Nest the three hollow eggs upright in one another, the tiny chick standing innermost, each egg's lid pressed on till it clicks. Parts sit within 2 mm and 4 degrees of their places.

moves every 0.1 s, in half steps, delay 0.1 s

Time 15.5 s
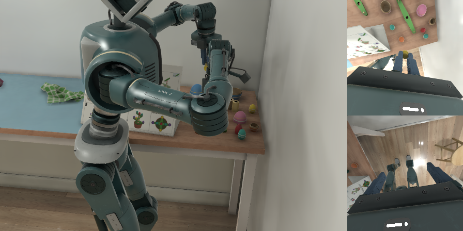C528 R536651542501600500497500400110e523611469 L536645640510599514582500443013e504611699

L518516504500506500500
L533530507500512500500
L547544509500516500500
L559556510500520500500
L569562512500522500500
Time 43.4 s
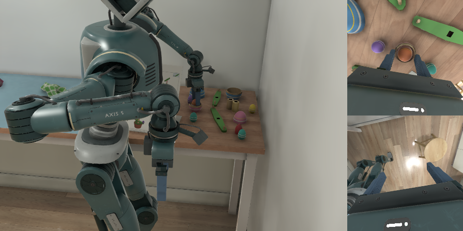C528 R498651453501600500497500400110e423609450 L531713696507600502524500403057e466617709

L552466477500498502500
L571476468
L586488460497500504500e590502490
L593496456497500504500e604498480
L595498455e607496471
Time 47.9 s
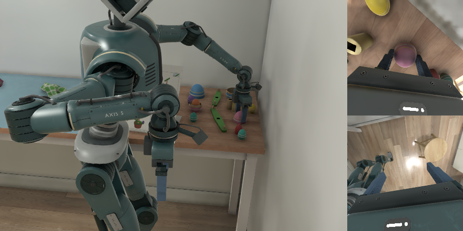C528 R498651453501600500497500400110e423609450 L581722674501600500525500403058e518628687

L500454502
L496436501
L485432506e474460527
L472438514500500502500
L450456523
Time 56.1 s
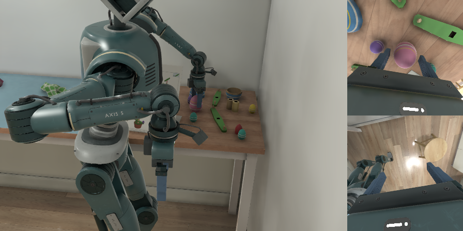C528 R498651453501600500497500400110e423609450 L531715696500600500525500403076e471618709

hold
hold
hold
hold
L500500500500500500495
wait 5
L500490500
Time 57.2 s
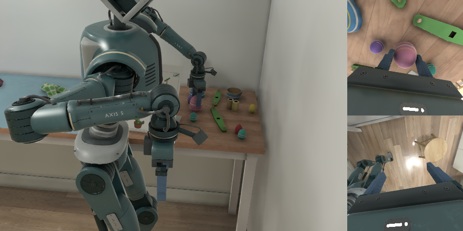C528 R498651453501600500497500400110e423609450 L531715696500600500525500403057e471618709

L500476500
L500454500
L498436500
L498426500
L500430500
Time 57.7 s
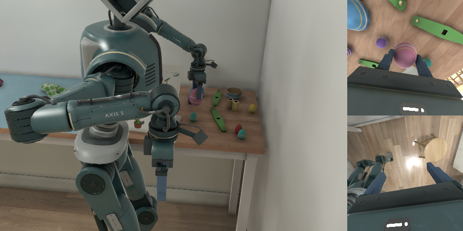C528 R498651453501600500497500400110e423609450 L531704696500600500525500403057e466617709

L500448500
L500468500
L500484500
hold
hold
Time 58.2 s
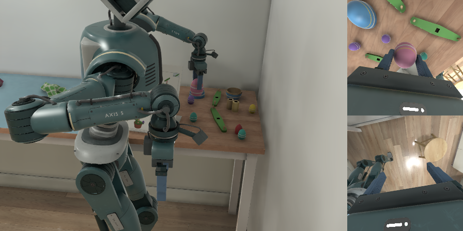C528 R498651453501600500497500400110e423609450 L531694696500600500525500403057e461616709

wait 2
B501500500
B509500500
B524499501
L504502501 B539499501
B549498501
B551498501
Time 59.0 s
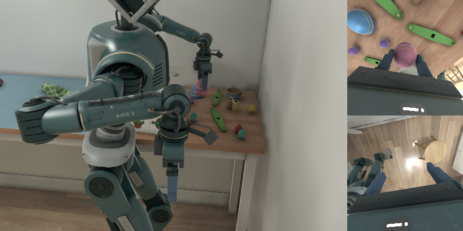C528 R507651452501600500498500400110e432609450 L539694695500600500526500403057e470616708

B546499501
B533499501
B517499500
hold
hold
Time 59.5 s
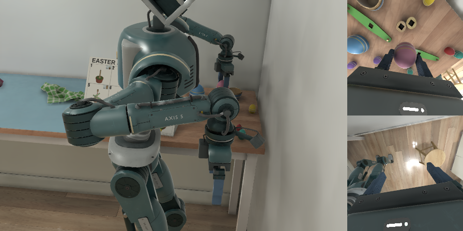C528 R529651451501600500498500400110e454609448 L561694694499600500526500403057e491616707

hold
hold
hold
hold
L505500509500496500500
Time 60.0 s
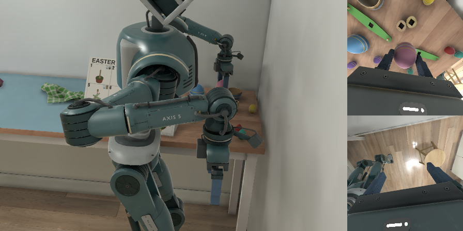C528 R528651451501600500498500400110e453609448 L560694694500600500526500403057e490616707

L511500520500494500500
L521502535500488500500
L529502553500482500500
L537502566500478500500
L540504574500474500500
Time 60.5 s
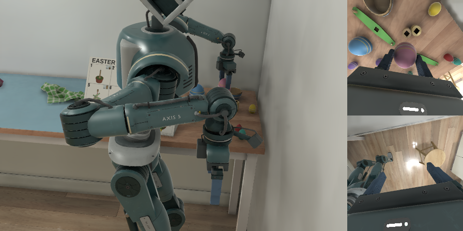C528 R528651451501600500498500400110e453609448 L564694702500600499534500406057e493616707

L543504579502472498500
L543504579502472498500
L542506575502474500500
L541508570500474500500
L534514559500476500500
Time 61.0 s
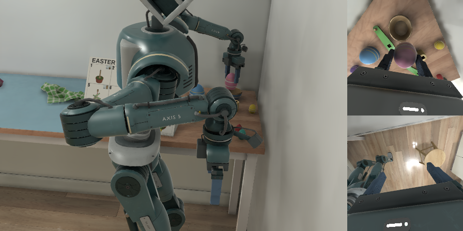C528 R528651451501600500498500400110e453609448 L575696723500600500557500418057e506617706

L524520546502478500500
L514520526502486498500
L506516513500492498500
L501508504500496500500
hold
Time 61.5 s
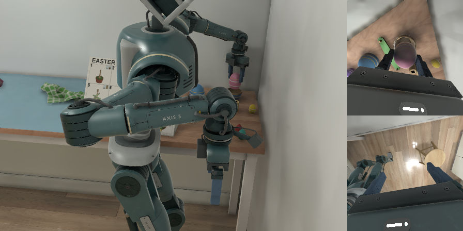C528 R528651451501600500498500400110e453609448 L581700733500600500570500428057e516620704

L500500500
hold
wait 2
L500506500
L500514500
L500528500
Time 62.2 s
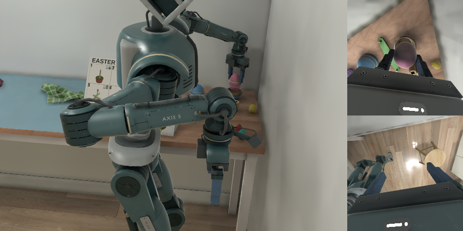C528 R528651451501600500498500400110e453609448 L581701733500600500570500429057e517620704

L500538500
L500542498
L500540498
L500530500e515506494
L500520500
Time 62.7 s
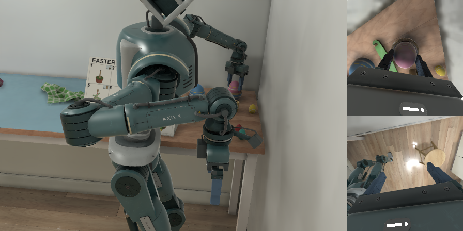C528 R528651451501600500498500400110e453609448 L581711733500600500570500429057e520624703

L500508500
hold
L500500500
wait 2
L500500500
L500502500
hold
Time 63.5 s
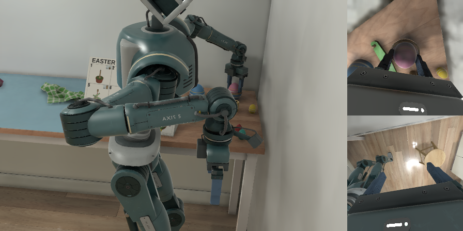C528 R528651451501600500498500400110e453609448 L581713733500600500570500429057e522624702

hold
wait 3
L500500500500500500512
hold
hold
hold
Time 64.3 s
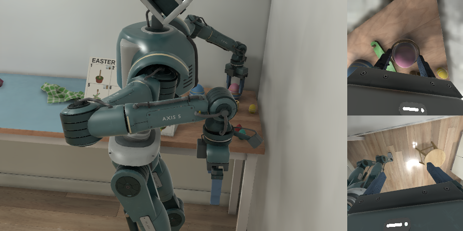C528 R528651451501600500498500400110e453609448 L581713733500600500570500429069e522624702

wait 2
L498490500
L498476500500498500527
L494458501
L483448504500496500500
L463450505500490500500
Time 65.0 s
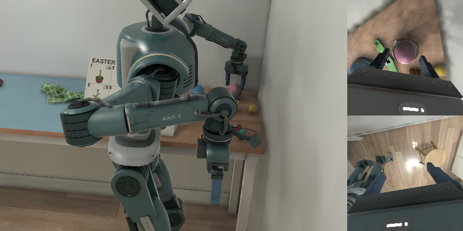C528 R528651451501600500498500400110e453609448 L580709733500600500571500429085e519622703

L442460508500484500500
L422478511498478500500
L407492513498472500500
L399500514500470500500
L399500514500472500500e411488502
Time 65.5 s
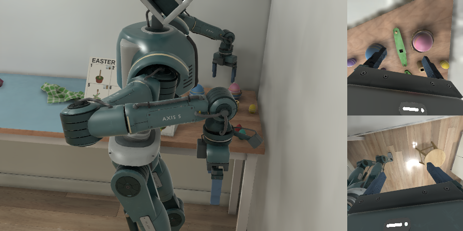C528 R528651451501600500498500400110e453609448 L563700735500600500582500442096e499617707

L403504513498472500500e420490497
L412510512498472500500e430492492
L428518508500474500500
L447526507500478502500
L471526504500484502500
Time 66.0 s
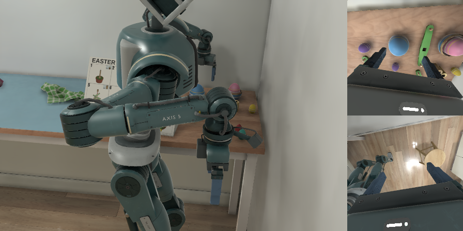C528 R528651451501600500498500400110e453609448 L538702738501600500594499465096e479614705

L488522502500490500500
L498512502500496500500
hold
L500500500
hold
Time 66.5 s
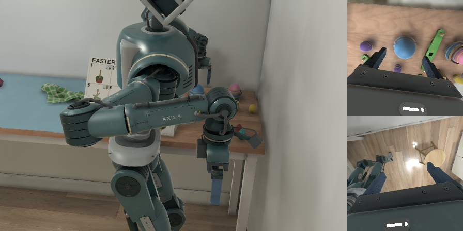C528 R528651451501600500498500400110e453609448 L534706739500600500596500474096e479613705

hold
L500508498
L500520498
L500534498
L500546498
L500550498
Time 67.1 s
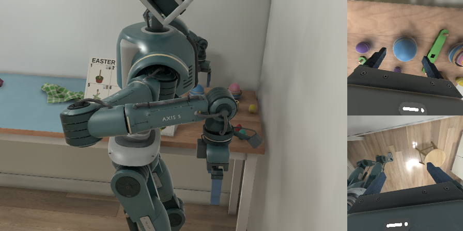C528 R528651451501600500498500400110e453609448 L534712738500600500596500474096e481614706

L502548498
L502538500
L500524500
L498512500
hold
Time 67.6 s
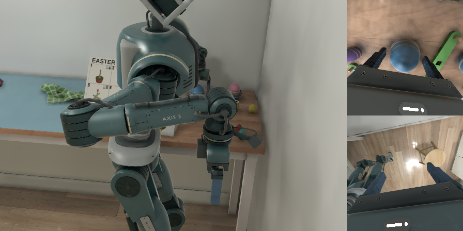C528 R528651451501600500498500400110e453609448 L534722738500600500596500474096e489616707

hold
hold
hold
L500498500500500500477
hold
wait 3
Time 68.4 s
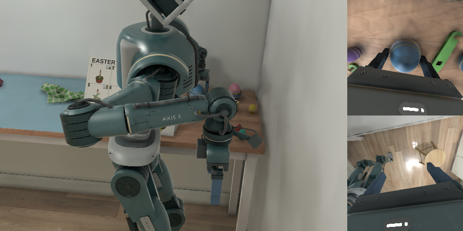C528 R528651451501600500498500400110e453609448 L534722738500600500596500473078e489616707

hold
hold
L502500500500500500495
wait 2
L500502500
hold
